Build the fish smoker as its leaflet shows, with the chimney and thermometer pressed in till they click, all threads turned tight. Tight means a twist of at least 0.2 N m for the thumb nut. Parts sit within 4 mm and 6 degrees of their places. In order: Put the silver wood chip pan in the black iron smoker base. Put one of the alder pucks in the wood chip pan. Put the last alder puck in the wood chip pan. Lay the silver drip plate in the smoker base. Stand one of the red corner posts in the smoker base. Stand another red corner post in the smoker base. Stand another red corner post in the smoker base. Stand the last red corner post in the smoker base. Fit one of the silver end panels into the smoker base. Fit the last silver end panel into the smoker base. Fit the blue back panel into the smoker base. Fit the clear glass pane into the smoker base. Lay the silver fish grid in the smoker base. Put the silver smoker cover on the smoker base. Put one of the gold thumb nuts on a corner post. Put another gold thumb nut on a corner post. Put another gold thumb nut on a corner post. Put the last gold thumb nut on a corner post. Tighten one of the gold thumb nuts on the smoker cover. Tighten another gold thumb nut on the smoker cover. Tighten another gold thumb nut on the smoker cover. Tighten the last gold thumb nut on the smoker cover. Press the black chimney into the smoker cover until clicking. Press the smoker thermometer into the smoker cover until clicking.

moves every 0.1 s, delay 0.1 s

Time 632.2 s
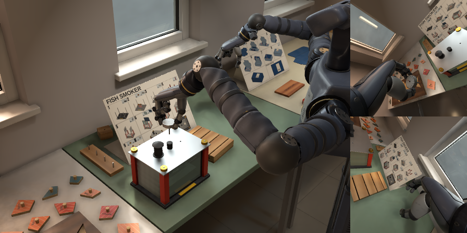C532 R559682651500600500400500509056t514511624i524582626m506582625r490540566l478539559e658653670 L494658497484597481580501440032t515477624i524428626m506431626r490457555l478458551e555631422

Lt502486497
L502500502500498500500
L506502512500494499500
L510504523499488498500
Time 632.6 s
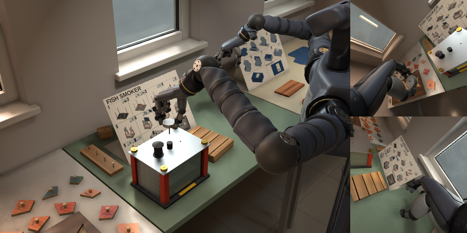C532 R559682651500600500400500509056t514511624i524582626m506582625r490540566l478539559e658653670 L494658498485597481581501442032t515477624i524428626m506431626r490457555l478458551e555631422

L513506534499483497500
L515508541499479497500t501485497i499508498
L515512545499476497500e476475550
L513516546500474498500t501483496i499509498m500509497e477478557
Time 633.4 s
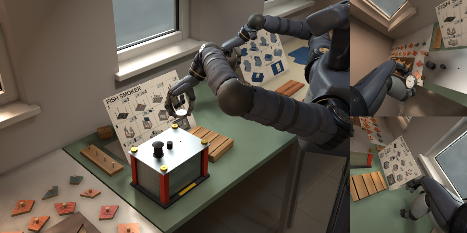C532 R559682651500600500400500509056t514511624i524582626m506582625r490540566l478539559e658653670 L504673534507597478600495507032t515477624i524428625m506432625r490457555l478458551e537618462

L498542545499470501500e489521572
L498542542499470501500e495525569
L499541537498472501500
L500538532498476501500
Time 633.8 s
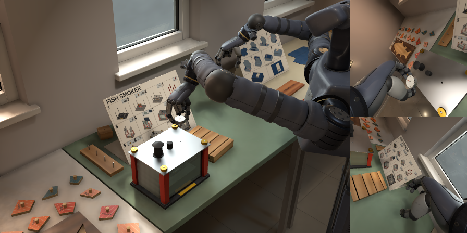C532 R559682652500600500400500509056t514511624i524582626m506582625r490540566l478539559e658653670 L503691553515597482586496550032t515477624i524428625m506432625r490457555l478458551e531626493

L500534525498482501500
L500529517499487501500e502536527
L500522508500492501500e499532513
L500515503t501481495e499521503
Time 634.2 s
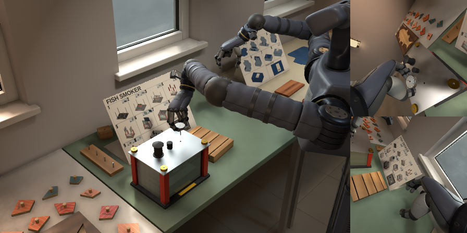C532 R559682652500600500400500509056t514511624i524582626m506582625r490540566l478539559e658653670 L504705563519597483571498571032t515477624i524428625m506432625r490457555l478458551e533641512

L499506500500499500500t501486497i499507498m500507498e499511501
L500501500e500504500
hold
hold
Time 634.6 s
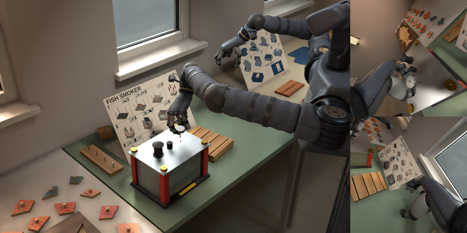C532 R559682651500600500400500509056t514511624i524582626m506582625r490540566l478539559e658653670 L503708564519597484569498572032t515477624i524428625m507431626r490457555l478458551e533647513

hold
hold
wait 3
L500502499
L500504498
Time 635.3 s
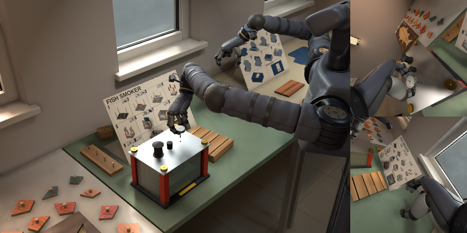C532 R559682651500600500400500509056t514511624i524582626m506582625r490540566l478539559e658653670 L503708564519597484570498572032t515477624i524428625m507431626r490457555l478458551e533647513

L500505498e498510497
L500505498e498510497
L500505499e499508497
L500504500e500505498
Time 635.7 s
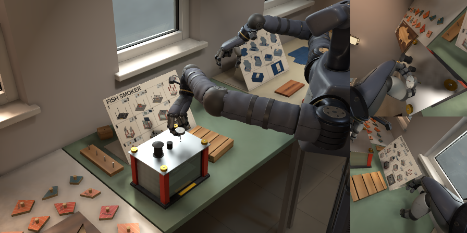C532 R558682651500600500400500509056t514511624i524582626m506582625r490540566l478539559e658653670 L503710563519597484570498572032t515477624i524428625m507431626r490457555l478458551e532650513

L501504500e500503500
L501504500
L500504500
L500504500
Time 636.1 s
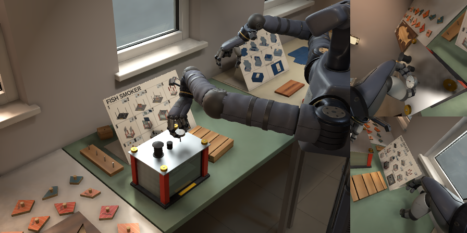C532 R558682651500600500400500509056t514511624i524582626m506582625r490540566l478539559e658653670 L503712563519597484570498572032t515477624i524428625m507431626r490457555l478458551e532651512

L500503500
hold
hold
L500505500
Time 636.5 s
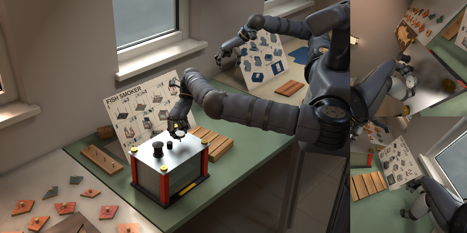C532 R558682651500600500400500509056t514511624i524582626m506582625r490540566l478539559e658653670 L503713563519597484570498572032t515477624i524428625m507431626r490457555l478458551e532652513

L500510499t501478494i499510498m499510496r500500501
L500511499t502474492i498512497m499512495
L500509500t502473492i498513497m499513495
L500505500
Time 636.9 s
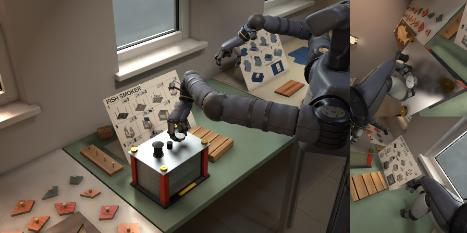C532 R558682651500600500400500509056t514511624i524582626m506582625r490540566l478539559e658653670 L503716563519597484570498572032t515477624i524429625m506432625r490457556l478458551e532654513

Lr500500499
Lt503472491i499514497m500514495
Lt503473492i499513497m500513495
hold
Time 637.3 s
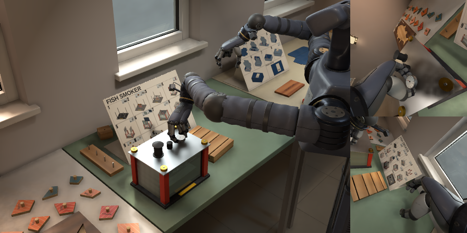C532 R559682651500600500400500509056t514511624i524582626m506582625r490540566l478539559e658653670 L503718563519597484570498572031t515477624i524429625m505432625r490457556l478458551e532655513

L500503500
L500506500
L500507500
L500508500t503469490i498514497m500514495
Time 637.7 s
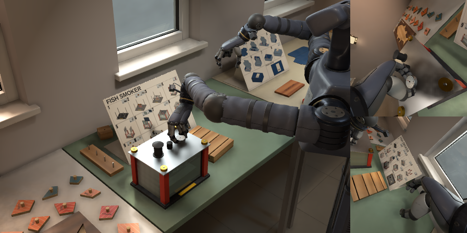C532 R559682651500600500400500509056t514511624i524582626m506582625r490540566l478539559e658653670 L503719563519597484570499572031t514477624i524429625m506432625r490457556l478458551e532655513

L500509500t504466488i498516496m500515494
L500510500t505463485i498518495m500517493
L500511500
hold
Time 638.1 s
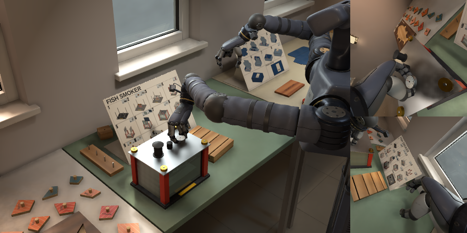C532 R559682651499600500400499509056t514511624i524582626m506582625r490540566l478539559e658653670 L503719563518597483569499572031t514476624i524429625m506432625r490457556l478458551e532656513

L500512500t505463486
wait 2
L500512500
L500514500
hold
L500515500
hold
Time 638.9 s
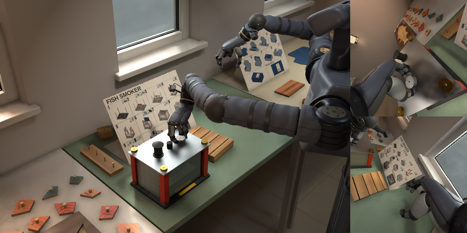C532 R559682651499600500400499509056t514511624i524582626m506582625r490540566l478539559e658653670 L503719563517597483569500572031t513477624i524430624m506432625r490457556l478458551e532656514

L500516500
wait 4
L500516500
hold
hold
L500517500
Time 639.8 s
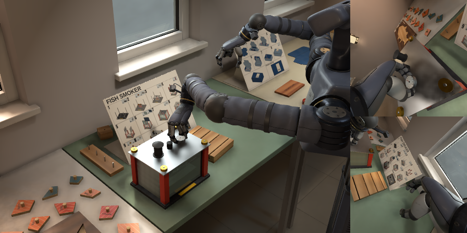C532 R559682651499600500400499509056t514511624i524582626m506582625r490540566l478539559e658653670 L503719563517597483569500572031t513477624i523430624m506432625r490457556l478458551e532656514

L500518500
L500519500
hold
L500520500
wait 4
L500520500
hold
